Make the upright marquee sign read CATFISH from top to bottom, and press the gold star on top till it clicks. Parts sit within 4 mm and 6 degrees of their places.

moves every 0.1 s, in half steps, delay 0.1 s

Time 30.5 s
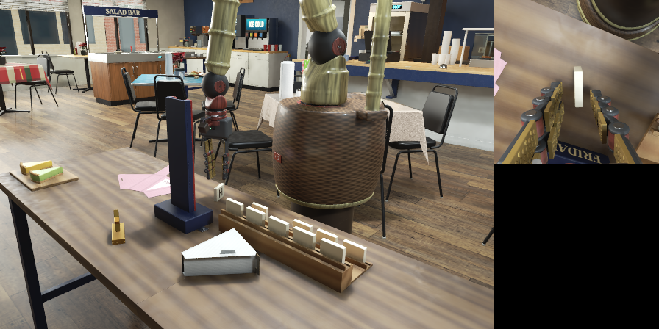C518 R480604538501600500593499463035e504434551

R500498502500502502500
hold
hold
R504510500
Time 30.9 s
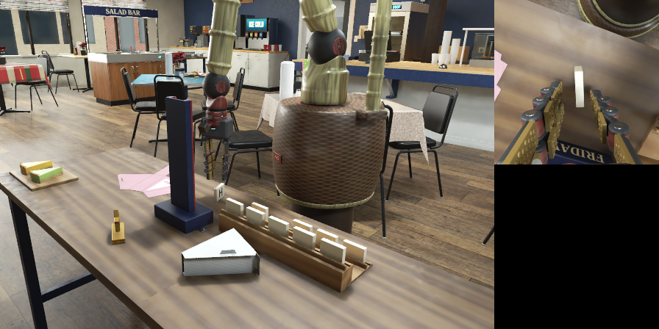C518 R480604538500600500592500461035e504434551

R506524498
R508536499
R504536500500500500485
R502532502
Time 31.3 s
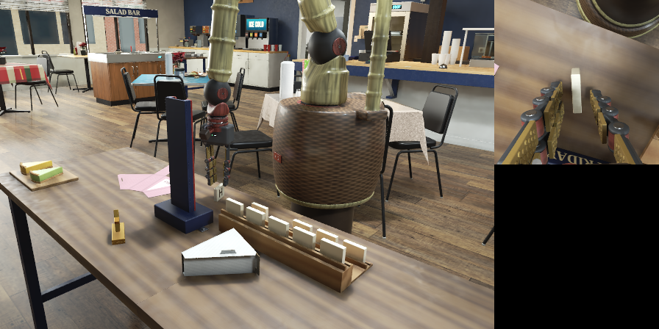C518 R481610537500600500592500461035e502438549

R502522502
R502510502
hold
hold
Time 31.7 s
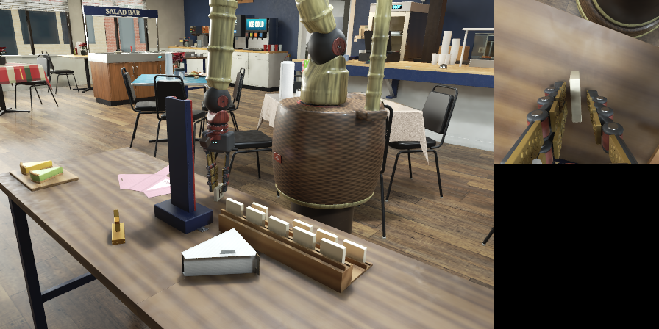C518 R481615537500600500592500461026e499443547

R500496502500500500481
hold
hold
R502498502
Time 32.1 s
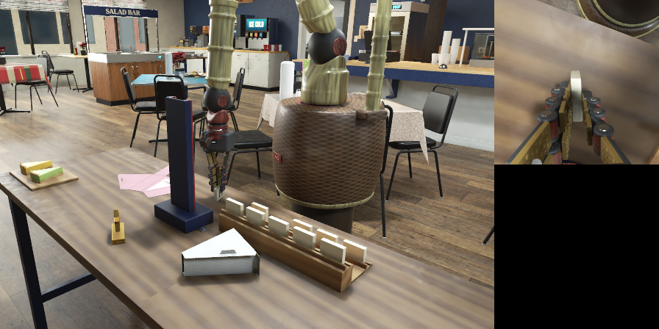C518 R481614537500600500592500461012e499443547

hold
hold
hold
hold
R502482502
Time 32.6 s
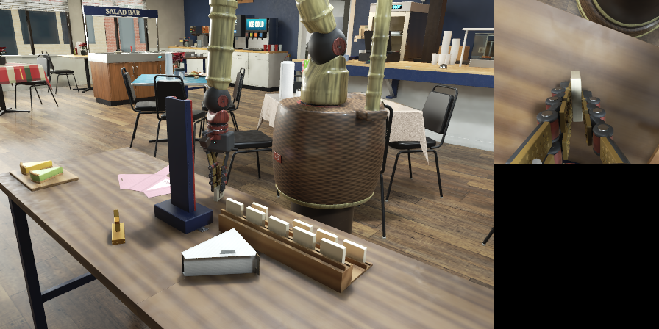C518 R481614537500600500592500461011e499443547

R502462502
R500434502
R500418502500498500500
R498404498500494500500
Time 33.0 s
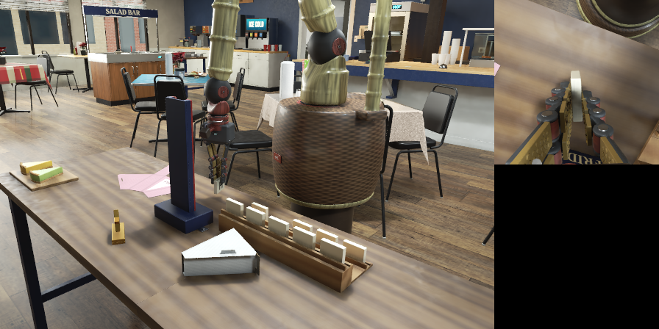C518 R481605537500600500592500461011e503437549

R496398496500486500500
R495394492500476498500
R493394490500466498500
R493396490500462498500
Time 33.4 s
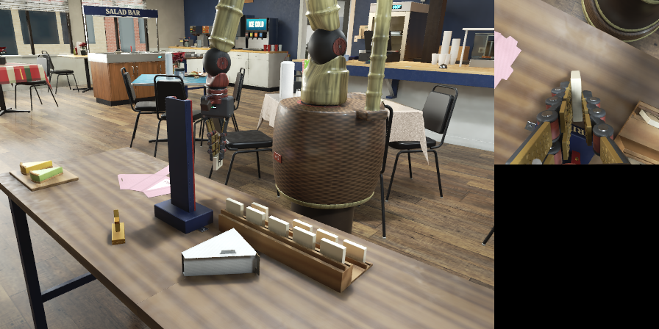C518 R480585535500600500596500473011e516421555

R493396490500460500500
R493394488500460500500
R493394488500460498500
R493396488500460498500
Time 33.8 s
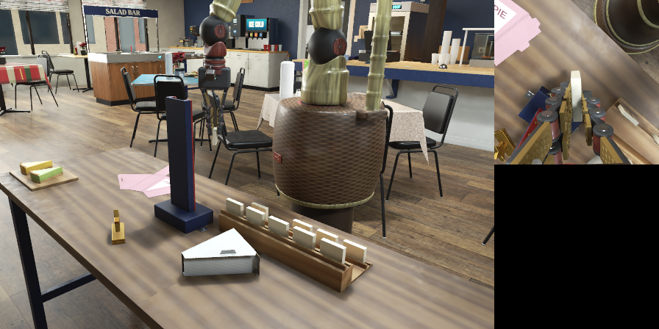C518 R479563533499600500600501501011e531410562

R491396487500458498500
R491396487500458500500
R491394487500460500500
R487396481500460498500
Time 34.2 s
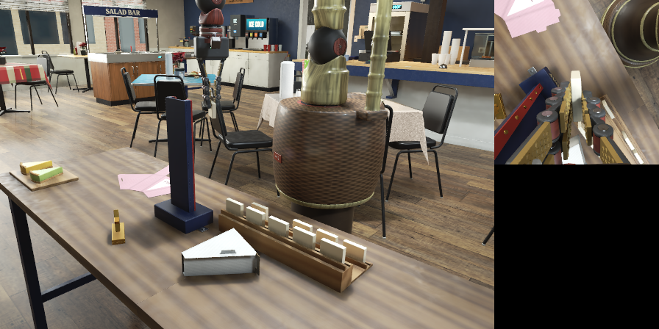C518 R477545530500600500596500527011e543403569

R484400473500460498500
R475412458500460498500
R466426444500460500500
R456446429500464500500
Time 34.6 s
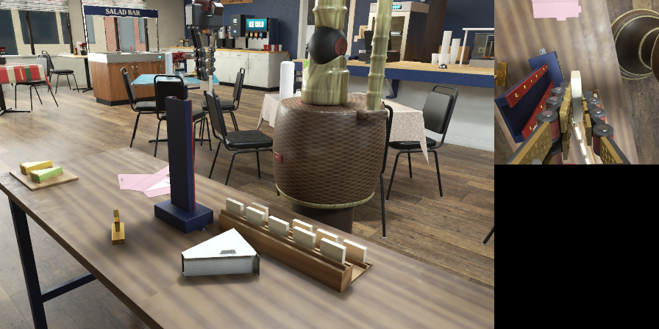C518 R474525524500600500585500553011e549400571

R453464421500470500500
R451482419498480500500
R455494423498490500500
R464508440
